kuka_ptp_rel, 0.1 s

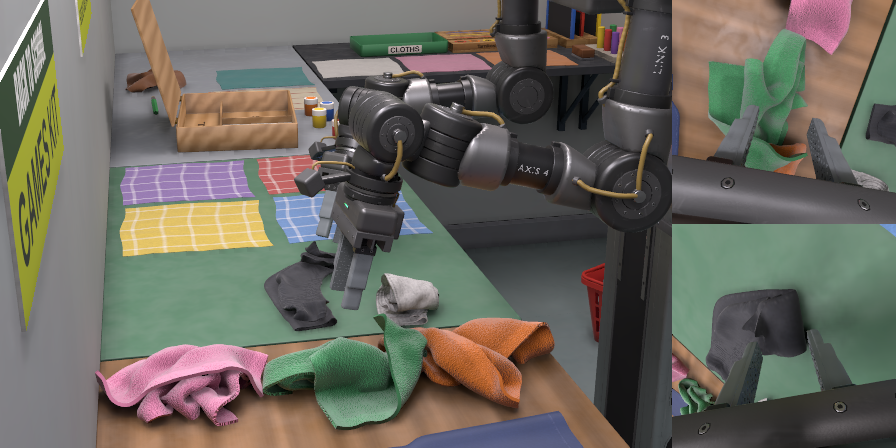R joints -8 -1 2 103 -54 -64 98, 404 -131 851, 36 36 -86, -61 -61 -50, 45. L joints 3 4 -6 110 13 -99 -4, 466 266 927, 24 1 -97, 4 -100 0, 48. Torso joints 930. Base. Camera 705 1404 1437, -18 -92 -34, -98 20 -1

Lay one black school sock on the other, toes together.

R: PTP_REL {A1 -0.09, A2 0.08, A3 -0.19, A4 -0.15, A5 0.52, A6 0.17, A7 -0.36}
